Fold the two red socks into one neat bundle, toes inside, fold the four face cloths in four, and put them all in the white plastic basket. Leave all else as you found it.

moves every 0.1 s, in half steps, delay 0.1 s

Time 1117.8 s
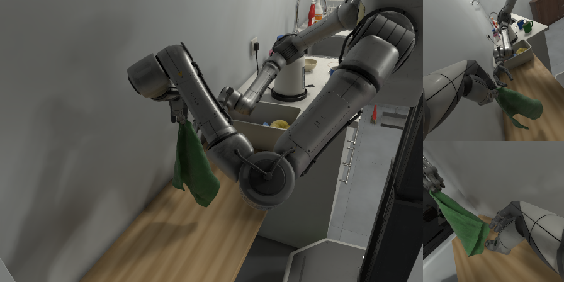C533 R485655492506541409400500494029t515528634i525574635m506573635r489574631e574608590 L472612454503599514479514403000t519449632i520438636m505443634r488446632e520602371

Lt502476487
Lt502476487
Lt502476487
Lt502476487
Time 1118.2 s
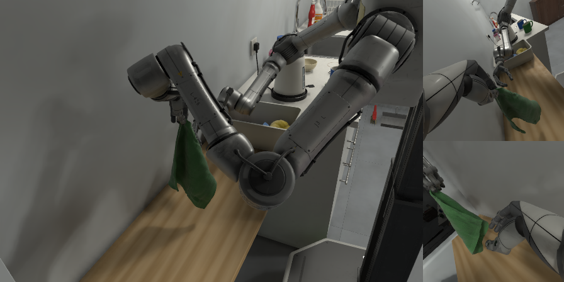C533 R485655492506541409400500494029t515528634i525574635m506573635r489574631e574608590 L472612454503599514479514403000t519449632i520438636m505443634r488446632e520602371

Lt502476487
Lt502476487
Lt502476487
Lt502476487
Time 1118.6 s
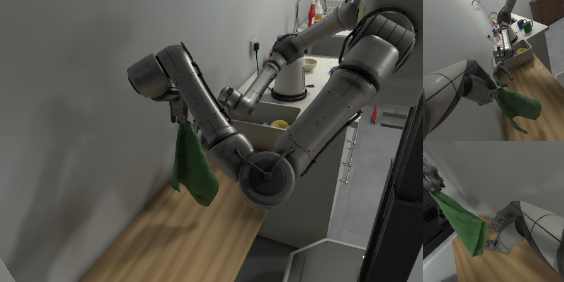C533 R485655492506541409400500494029t515528634i525574635m506573635r489574631e574608590 L472612454503599514479514403000t519449632i520438636m505443634r488446632e520602371

Lt502476487
Lt502476487
Lt502476487
Lt502476487
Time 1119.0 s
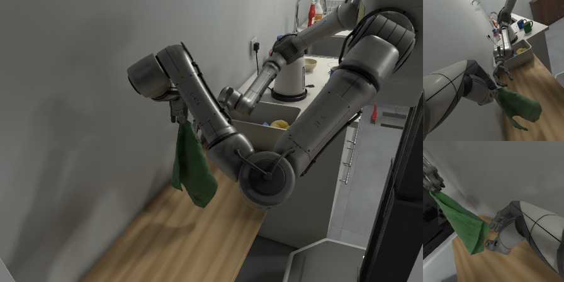C533 R485655492506541409400500494029t515528634i525574635m506573635r489574631e574608590 L472612454503599514479514403000t519449632i520438636m505443634r488446632e520602371

Lt502476487
Lt502476487
Lt502476487
Lt502476487
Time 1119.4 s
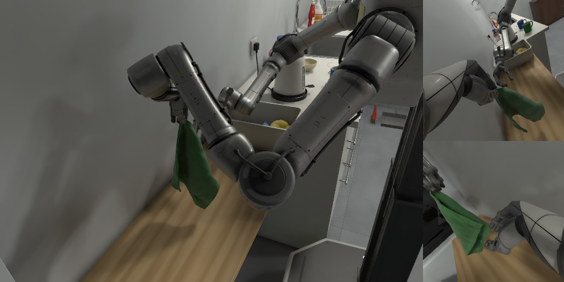C533 R485655492506541409400500494029t515528634i525574635m506573635r489574631e574608590 L472612454503599514479514403000t519449632i520438636m505443634r488446632e520602371

Lt502476487
Lt502476487
Lt502476487
Lt502476487
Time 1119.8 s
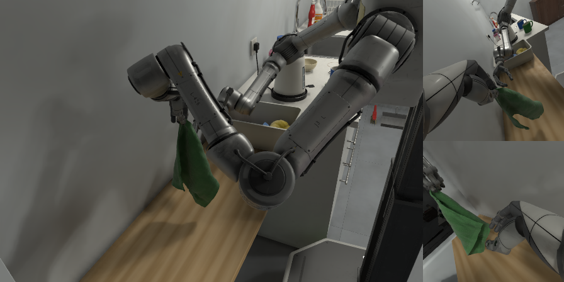C533 R485655492506541409400500494029t515528634i525574635m506573635r489574631e574608590 L472612454503599514479514403000t519449632i520438636m505443634r488446632e520602371

Lt502476487
Lt502476487
Lt502476487
Lt502476487
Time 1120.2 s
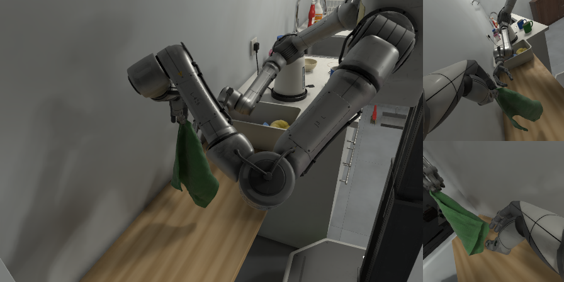C533 R485655492506541409400500494029t515528634i525574635m506573635r489574631e574608590 L472612454503599514479514403000t519449632i520438636m505443634r488446632e520602371

Lt502476487
Lt502476487
Lt502476487
Lt502476487
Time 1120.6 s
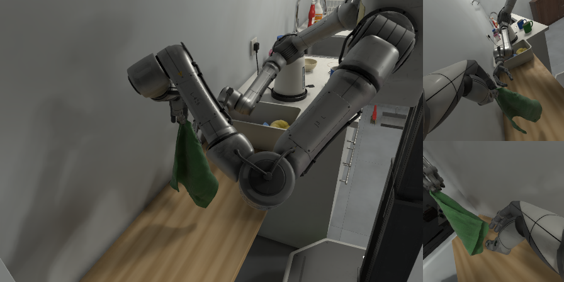C533 R485655492506541409400500494029t515528634i525574635m506573635r489574631e574608590 L472612454503599514479514403000t519449632i520438636m505443634r488446632e520602371

Lt502476487
Lt502476487
Lt502476487
Lt502476487
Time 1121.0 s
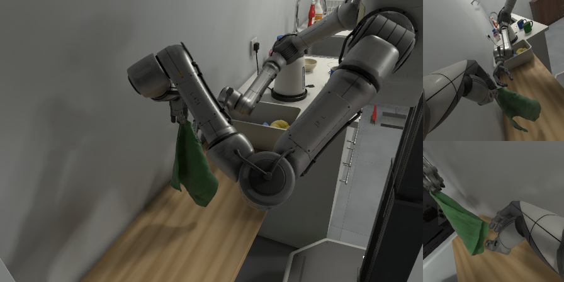C533 R485655492506541409400500494029t515528634i525574635m506573635r489574631e574608590 L472612454503599514479514403000t519449632i520438636m505443634r488446632e520602371

Lt502476487
Lt502476487
Lt502476487
Lt502476487
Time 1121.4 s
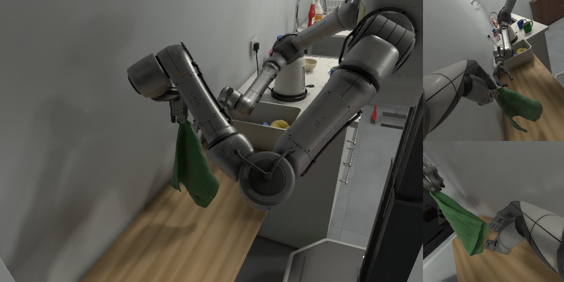C533 R485655492506541409400500494029t515528634i525574635m506573635r489574631e574608590 L472612454503599514479514403000t519449632i520438636m505443634r488446632e520602371

Lt502476487
Lt502476487
Lt502476487
Lt502476487
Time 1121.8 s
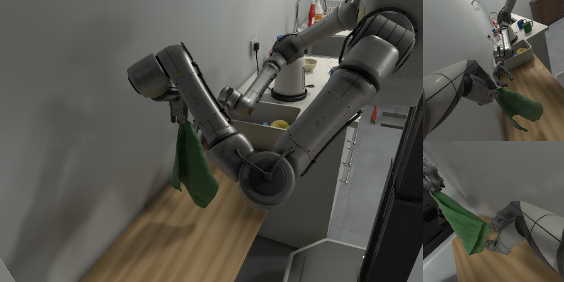C533 R485655492506541409400500494029t515528634i525574635m506573635r489574631e574608590 L472612454503599514479514403000t519449632i520438636m505443634r488446632e520602371

Lt502476487
Lt502476487
Lt502476487
Lt502476487
Lt502476487
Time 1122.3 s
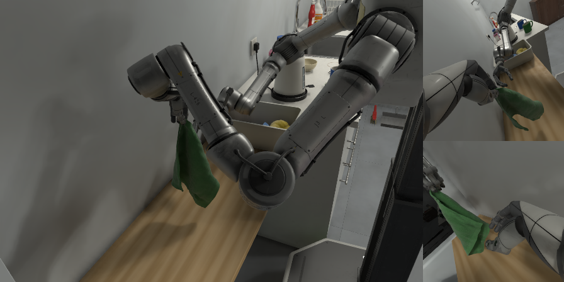C533 R485655492506541409400500494029t515528634i525574635m506573635r489574631e574608590 L472612454503599514479514403000t519449632i520438636m505443634r488446632e520602371

Lt502476487
Lt502476487
Lt502476487
Lt502476487
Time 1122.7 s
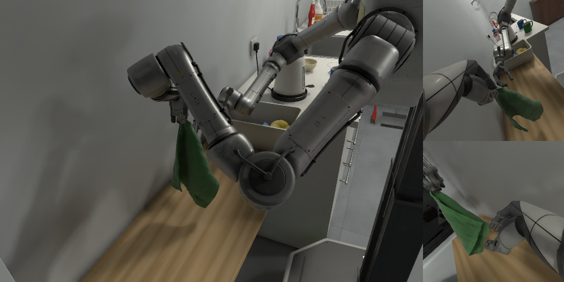C533 R485655492506541409400500494029t515528634i525574635m506573635r489574631e574608590 L472612454503599514479514403000t519449632i520438636m505443634r488446632e520602371

Lt502476487
Lt502476487
Lt502476487
Lt502476487
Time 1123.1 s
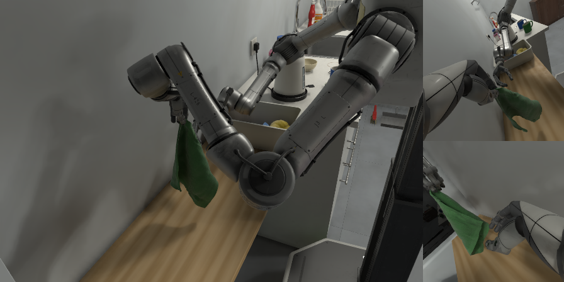C533 R485655492506541409400500494029t515528634i525574635m506573635r489574631e574608590 L472612454503599514479514403000t519449632i520438636m505443634r488446632e520602371

Lt502476487
Lt502476487
Lt502476487
Lt502476487
R504498502502498501500t500499500m500501500 Lt502476487
R504496500504494505500 L507498499t502476487
R504492497505492507500 L510498499t502476487
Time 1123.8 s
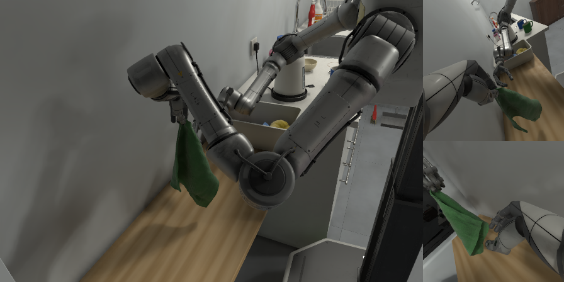C533 R485655492507542409400500493030t515527634i525574635m506574635r489574631e573606590 L472612454503599514479514403000t519449632i520438636m505443634r488446632e521602371

R503492495509490509500 L513498498t502476487
R503492495510486510500 L514498496t502476487
R504490493512484511500 L516498495t502476487
R504490493512484511500 L516498495t502476487
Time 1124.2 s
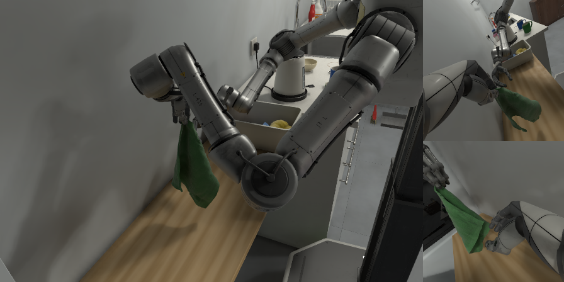C533 R485654491511548413401494484031t515527634i525574635m506574635r489574631e568600590 L474612453503599514479514403000t519449632i520438636m505443634r488446632e522602369

R505488491514484512500 L518498496t502476487
R503488490514482512500 L519496494t502476487
R504488489516480513500 L519496494t502476487
R503488486516480513500e462458482 L519498494t502476487
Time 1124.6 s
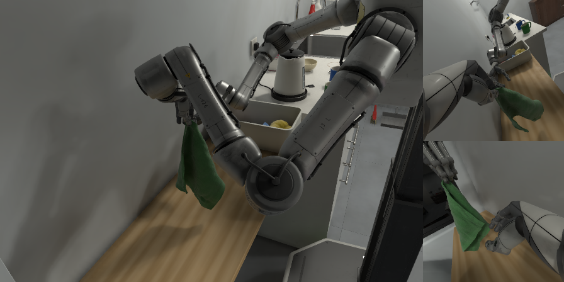C533 R486652489517557420405488471031t515527634i525574635m506574635r489574631e561592589 L477612452503599514479514403000t519449632i520438636m505443634r488446632e524602367

R503488486517480514500 L521498495t502476487
R502490483516478516500 L522498494t502476487
R502488483516478516500 L522498494t502476487
R502490483516478516500 L522498494t502476487
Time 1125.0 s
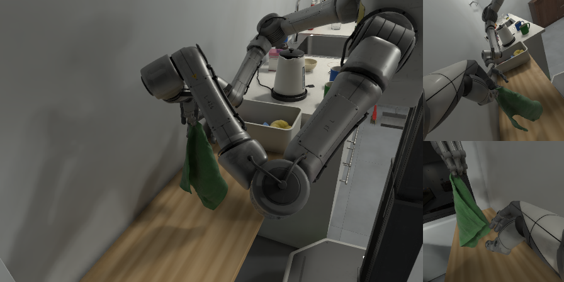C533 R486651486521569430412482455031t515527634i525574635m506574635r489574631e555583585 L480612450503599514479514403000t519449632i520438636m505443634r488446632e527603364

R503490481513480518500 L521496495t502476487
R504492480510480519500 L521498495t502476487
R502492480507482520500 L522498494t502476487
R501490478507482520500 L522498494t502476487
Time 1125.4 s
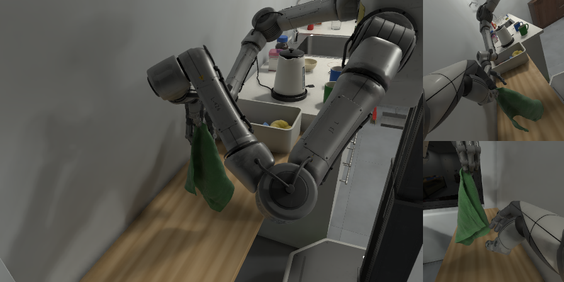C533 R486650483522577439421477443031t515527634i525574635m506574635r489574631e551579582 L484612449503599514479514403000t519449632i520438636m505443634r488446632e529603363

R504492477508484518500 L520498493t502476487
R502492476508484518500 L519498494t502476487
R502492476506484517500 L519498494t502476487
R502494476506484517500 L518498496t502476487
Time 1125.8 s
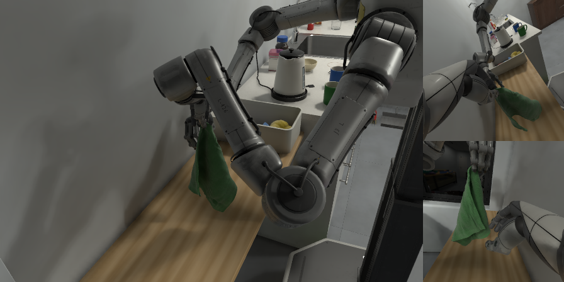C533 R485649478517583447434470431031t515527634i525574635m506574635r489574631e547577577 L488612447503599514479514403000t519449632i520438636m505443634r488446632e532603360

R501494478506486515500 L518498496t502476487
R500494479506486515500 L517496498t502476487
R500494479506488515500 L515498497t502476487
R501496482505490512500 L514498496t502476487
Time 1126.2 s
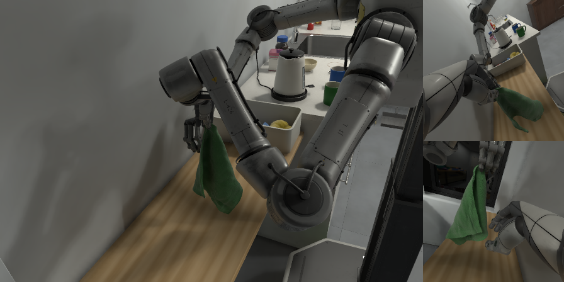C533 R485648473513587453445467423031t515527634i525574635m506574635r489574631e545575572 L491612446503599514479514403000t519449632i520438636m505443634r488446632e534603358

R502496483504490509500 L513498498t502476487
R502496488502492508500 L510498499t502476487
Lt502476487
Lt502476487
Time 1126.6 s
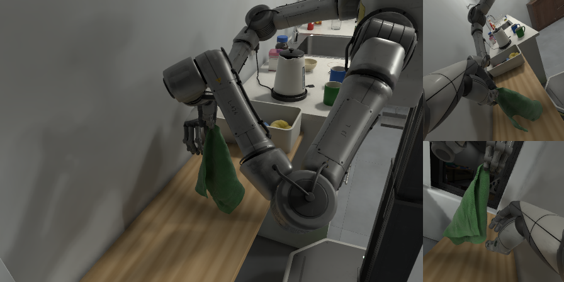C533 R484648470510589456452466419031t515527634i525574635m506574635r489574631e543575569 L492612445503599514479514403000t519449632i520438636m505443634r488446632e535603357

L504496502t502476487
Lt502476487
Lt502476487
Lt502476487
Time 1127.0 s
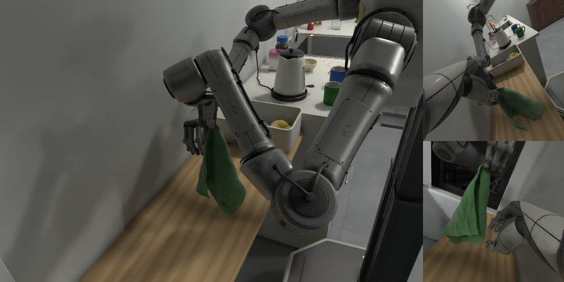C533 R484648470510589456452466419031t515527634i525574635m506574635r489574631e544575570 L492612445503599514479514403000t519449632i520438636m505443634r488446632e535603357

Lt502476487
Lt502476487
Lt502476487
Lt502476487
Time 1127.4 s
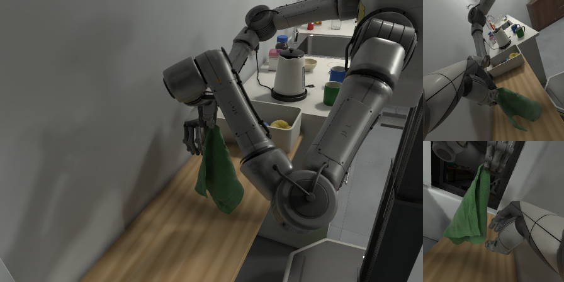C533 R484648470510589456452466419031t515527634i525574635m506574635r489574631e544575570 L492612445503599514479514403000t519449632i520438636m505443634r488446632e535603357

Lt502476487
Lt502476487
Lt502476487
Lt502476487
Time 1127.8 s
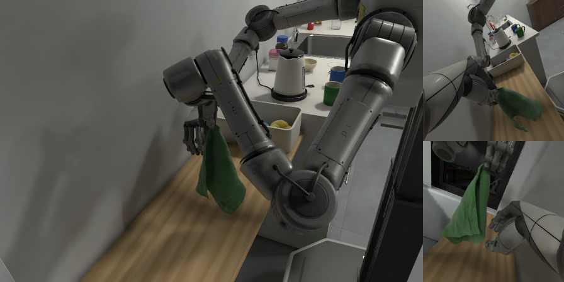C533 R484648470510589456452466419031t515527634i525574635m506574635r489574631e544575570 L492612445503599514479514403000t519449632i520438636m505443634r488446632e535603357

Lt502476487
Lt502476487
Lt502476487
Lt502476487
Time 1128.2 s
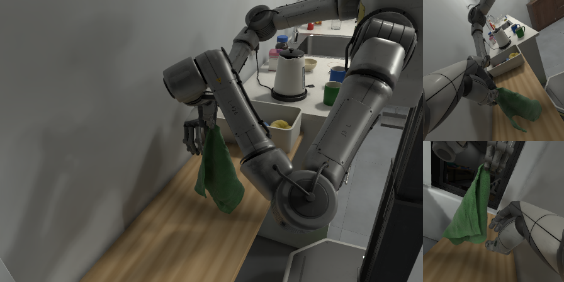C533 R484648470510589456452466419031t515527634i525574635m506574635r489574631e544575570 L492612445503599514479514403000t519449632i520438636m505443634r488446632e535603357

Lt502476487
Lt502476487
Lt502476487
Lt502476487
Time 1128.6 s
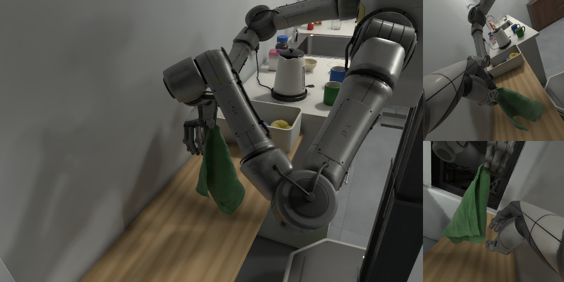C533 R484648470510589456452466419031t515527634i525574635m506574635r489574631e544575570 L492612445503599514479514403000t519449632i520438636m505443634r488446632e535603357

Lt502476487
Lt502476487
Lt502476487
Lt502476487
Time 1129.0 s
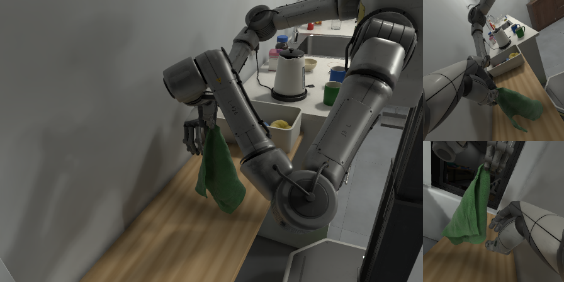C533 R484648470510589456452466419031t515527634i525574635m506574635r489574631e544575570 L492612445503599514479514403000t519449632i520438636m505443634r488446632e535603357

Lt502476487
Lt502476487
Lt502476487
Lt502476487
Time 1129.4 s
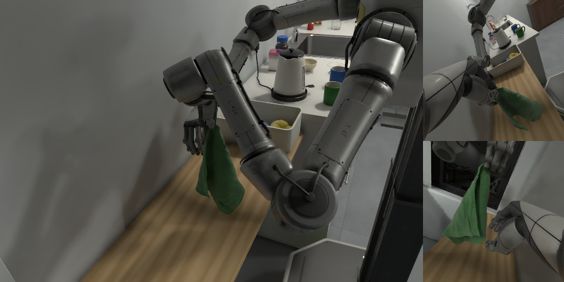C533 R484648470510589456452466419031t515527634i525574635m506574635r489574631e544575570 L492612445503599514479514403000t519449632i520438636m505443634r488446632e535603357

Lt502476487
Lt502476487
Lt502476487
Lt502476487
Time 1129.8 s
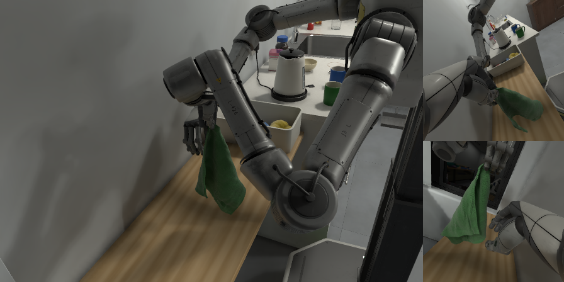C533 R484648470510589456452466419031t515527634i525574635m506574635r489574631e544575570 L492612445503599514479514403000t519449632i520438636m505443634r488446632e535603357

Lt502476487
Lt502476487
Lt502476487
Lt502476487
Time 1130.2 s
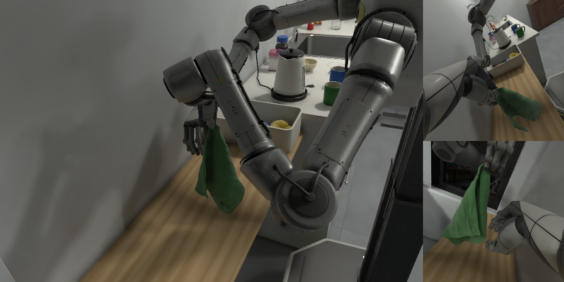C533 R484648470510589456452466419031t515527634i525574635m506574635r489574631e544575570 L492612445503599514479514403000t519449632i520438636m505443634r488446632e535603357

Lt502476487
Lt502476487
Lt502476487
Lt502476487
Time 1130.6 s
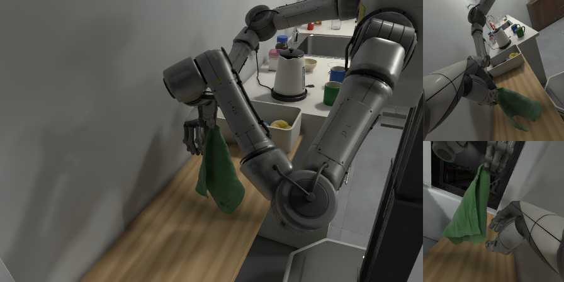C533 R484648470510589456452466419031t515527634i525574635m506574635r489574631e544575570 L492612445503599514479514403000t519449632i520438636m505443634r488446632e535603357

Lt502476487
Lt502476487
Lt502476487
Lt502476487
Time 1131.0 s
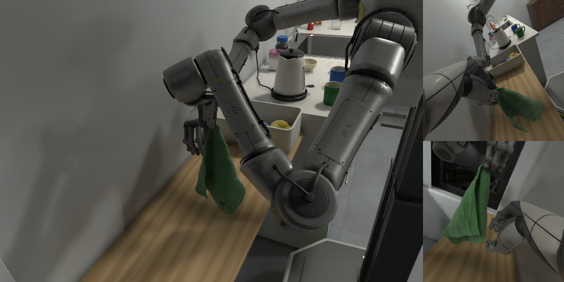C533 R484648470510589456452466419031t515527634i525574635m506574635r489574631e544575570 L492612445503599514479514403000t519449632i520438636m505443634r488446632e535603357

Lt502476487
Lt502476487
Lt502476487
Lt502476487
Lt502476487
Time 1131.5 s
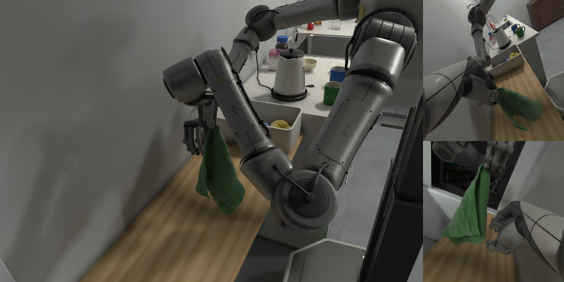C533 R484648470510589456452466419031t515527634i525574635m506574635r489574631e544575570 L492612445503599514479514403000t519449632i520438636m505443634r488446632e535603357

Lt502476487
R503498499 Lt502476487
R501500494 Lt502476487
R502502488 Lt502476487
R502504483 Lt502476487
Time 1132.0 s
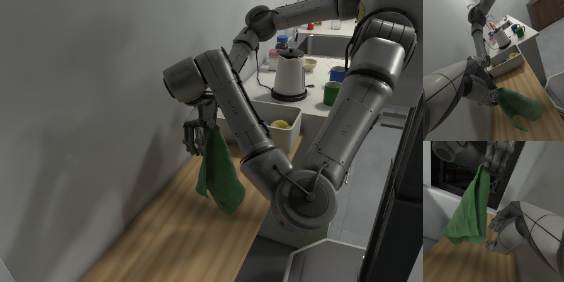C533 R484648468510589456452466419031t515527634i525574635m506574635r489574631e543575568 L492612445503599514479514403000t519449632i520438636m505443634r488446632e535603357

R503504481 Lt502476487
R506506481 Lt502476487
R508506482 Lt502476487
R511508483 Lt502476487
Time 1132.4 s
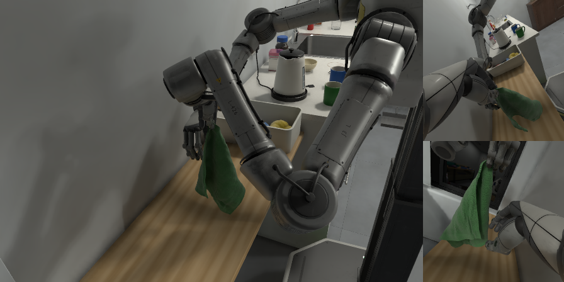C533 R484650464510589456452466419031t515527634i525574635m506574635r489574631e542577565 L492612445503599514479514403000t519449632i520438636m505443634r488446632e535603357

R514510487 Lt502476487
R520512488 Lt502476487
R522512489 Lt502476487
R523514492 Lt502476487
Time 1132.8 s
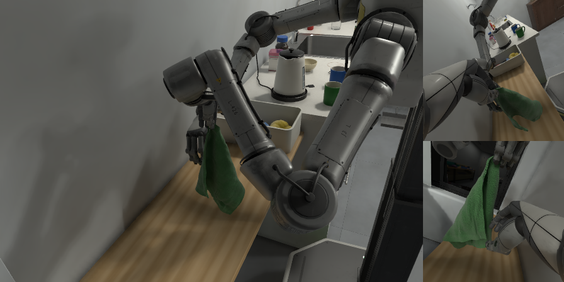C533 R487653461510589456452466419031t515527634i525574635m506574635r489574631e543580565 L492612445503599514479514403000t519449632i520438636m505443634r488446632e535603357

R523514492 Lt502476487
R523512492 Lt502476487
R521512495 Lt502476487
R520510497 Lt502476487
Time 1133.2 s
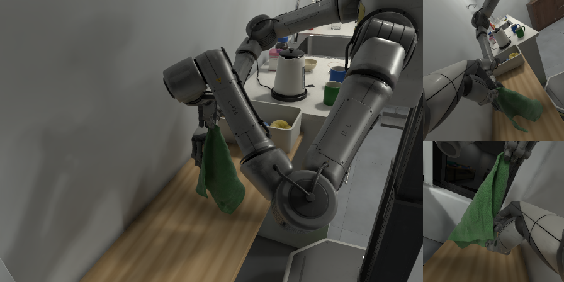C533 R491656460510589456452466419031t515527634i525574635m506574635r489574631e544583565 L492612445503599514479514403000t519449632i520438636m505443634r488446632e535603357

R519508499 Lt502476487
R516506500 Lt502476487
R513506501 Lt502476487
Lt502476487
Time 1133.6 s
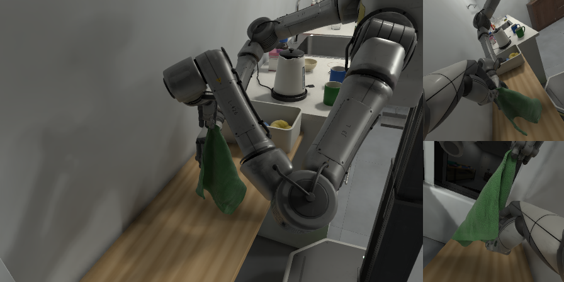C533 R494658459510589456452466419031t515527634i525574635m506574635r489574631e545585566 L492612445503599514479514403000t519449632i520438636m505443634r488446632e535603357

Lt502476487
Lt502476487
Lt502476487
Lt502476487
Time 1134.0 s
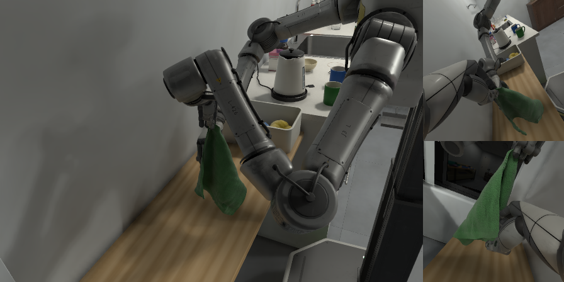C533 R494658459510589456452466419031t515527634i525574635m506574635r489574631e545586566 L492612445503599514479514403000t519449632i520438636m505443634r488446632e535603357

Lt502476487
Lt502476487
Lt502476487
Lt502476487
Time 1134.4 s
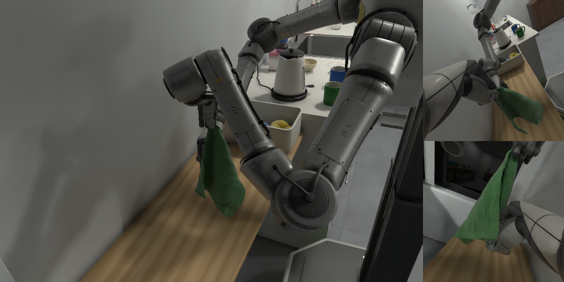C533 R494658459510589456452466419031t515527634i525574635m506574635r489574631e545586566 L492612445503599514479514403000t519449632i520438636m505443634r488446632e535603357

Lt502476487
Lt502476487
Lt502476487
Lt502476487
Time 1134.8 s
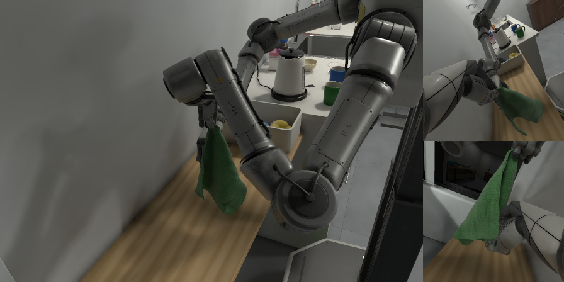C533 R494658459510589456452466419031t515527634i525574635m506574635r489574631e545586566 L492612445503599514479514403000t519449632i520438636m505443634r488446632e535603357

Lt502476487
Lt502476487
Lt502476487
Lt502476487
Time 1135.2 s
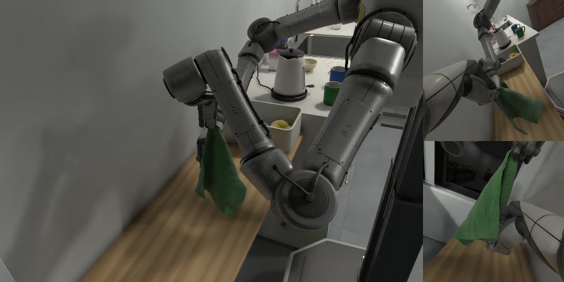C533 R494658459510589456452466419031t515527634i525574635m506574635r489574631e545586566 L492612445503599514479514403000t519449632i520438636m505443634r488446632e535603357

Lt502476487
Lt502476487
Lt502476487
Rr500499500 Lt502476487
R502498501502500501500t500503500i500497500m500497500r500497500 Lt502476487
R503496499t500505500m500499500r500495500 Lt502476487
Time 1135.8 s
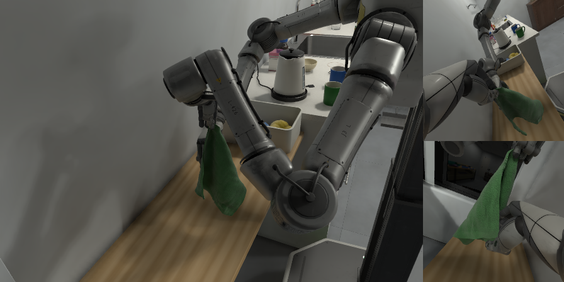C533 R494658459510589456452466419030t515527634i525573635m506574635r489573631e545585566 L492612445503599514479514403000t519449632i520438636m505443634r488446632e535603357

Rt500499500i501500500r500498500 Lt502476487
R503496499t500501500i500498500m500498500r500498500 Lt502476487
R501496498t500503500i500495500m500495500r500495500 Lt502476487
R502494496t501504500i500495500 Lt502476487
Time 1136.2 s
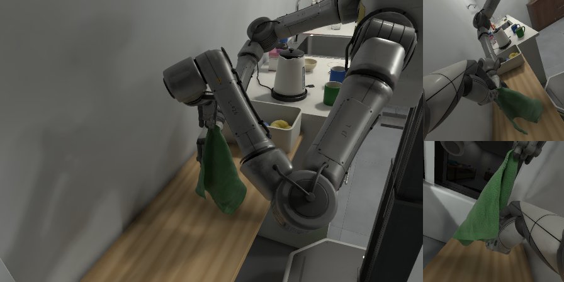C533 R494658459510590457452466419024t515530634i525570635m506571635r489569631e545585566 L492612445503599514479514403000t519449632i520438636m505443634r488446632e535603357

Rt501504500i500495500m500495500 Lt502476487
Rt500503500m500496500 Lt502476487
Rt500503500i500497500m500496500r500499500 Lt502476487
Rt500503500i500495500m500495500r500495500 Lt502476487
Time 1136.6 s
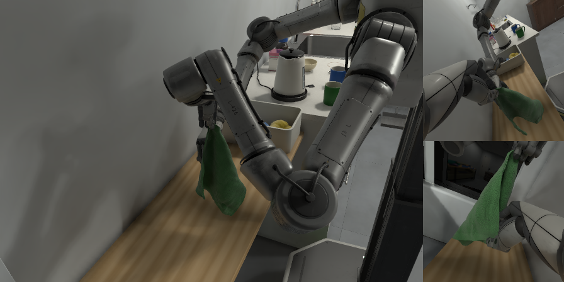C533 R494657458510590457452466419015t516534634i525565635m506566635r489566631e545584565 L492612445503599514479514403000t519449632i520438636m505443634r488446632e535603357

Rt501503500i500495500m500495500 Lt502476487
Rt501503500i500495500m500495500r500495500 Lt502476487
Rt500503501i500494500m500495500r500495500 Lt502476487
Rt500503501i500494500m500495500r500495500 Lt502476487
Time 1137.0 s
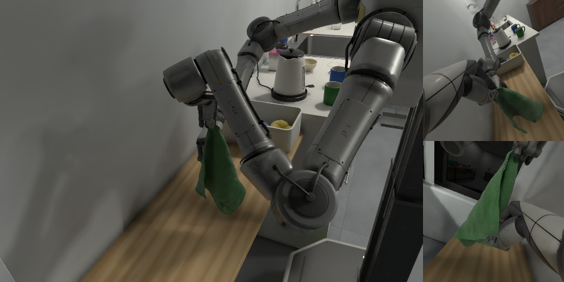C533 R494657458510590457452466419005t516538634i525559636m506559635r489559631e545585565 L492612445503599514479514403000t519449632i520438636m505443634r488446632e535603357

Rt501504500i500494499m500495500r500495500 Lt502476487
Rt501506500i500494499m500495500r500495500 Lt502476487
Rt501507500m500494500r500495500 Lt502476487
Rt501507498i499497499m500497498 Lt502476487
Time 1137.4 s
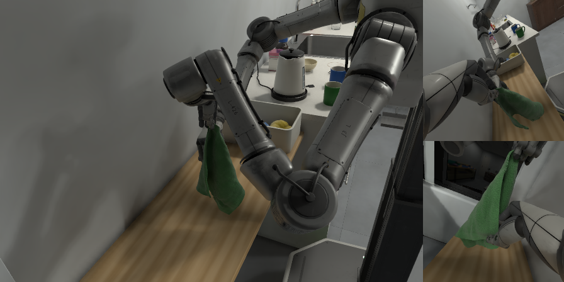C533 R494657458510590457452466419000t516539636i526555636m506556637r489553632e545585565 L492612445503599514479514403000t519449632i520438636m505443634r488446632e535603357

Rt503522493i496488496m500492496 Lt502476487
Rt504534485i494481492m499487493 Lt502476487
Rt505539482i493478490m499485493 Lt502476487
Rt505538482m498486493 Lt502476487
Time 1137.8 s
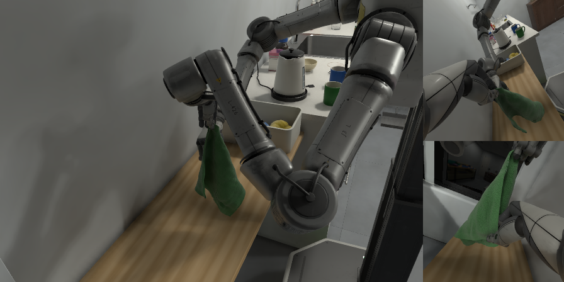C533 R494657458510590457452466419000t517541635i525553635m505554636r489551632e545585565 L492612445503599514479514403000t519449632i520438636m505443634r488446632e535603357

Rt505538481 Lt502476487
Rt505537482 Lt502476487
Rt505537482 Lt502476487
R502496508t505537482 Lt502476487
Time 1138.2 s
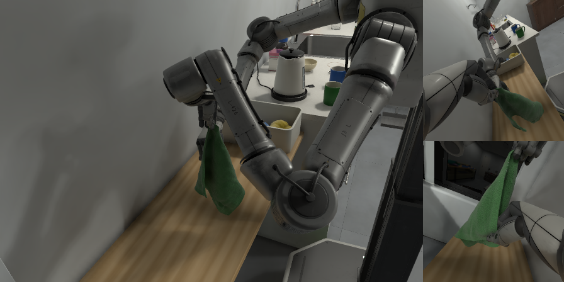C533 R494657458510590457452466419000t517542635i526553635m503551635r489549631e545584565 L492612445503599514479514403000t519449632i520438636m505443634r488446632e535603357

R500494516t505537482 Lt502476487
R501492528t505537482 Lt502476487
R501488539t505537482 Lt502476487
R502488533t505537482 Lt502476487
